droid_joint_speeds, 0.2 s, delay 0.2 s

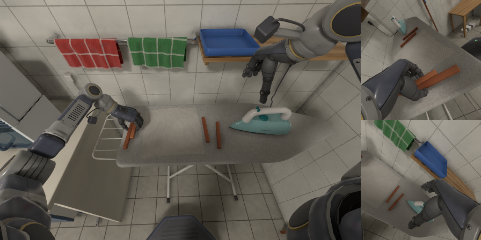R joints 58 95 -45 110 -99 107 -134, 433 -237 1244, 0 0 -100, 100 0 0, 96, tips 15 -12 123, 21 106 124, 4 106 125, -13 107 122, -28 104 102. L joints 39 63 -68 57 93 -86 -82, 544 200 926, 0 0 -100, 5 100 0, 32, tips 15 -21 124, 21 -67 126, 4 -68 125, -13 -69 122, -28 -90 109. Torso joints 637. Base. Camera 111 -5 1493, 64 -4 -77, -7 -100 0

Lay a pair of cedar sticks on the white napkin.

[0.00, 0.00, -0.01, 0.00, 0.00, 0.00, 0.00, 0.00, 0.000, 0.000, 0.000, 0.000, 0.000, 0.000, 0.000, 0.000, 0.000, 0.000, 0.000, 0.000, 0.000, 0.000, 0.000, 0.19, -0.05, -0.13, 0.48, -0.14, 0.36, 0.79, 0.83, 0.000, 0.000, 0.000, 0.000, 0.000, 0.000, 0.000, 0.000, 0.000, 0.000, 0.000, 0.000, 0.000, 0.000, 0.000, 0.001, 0.000, 0.000, 0.00]
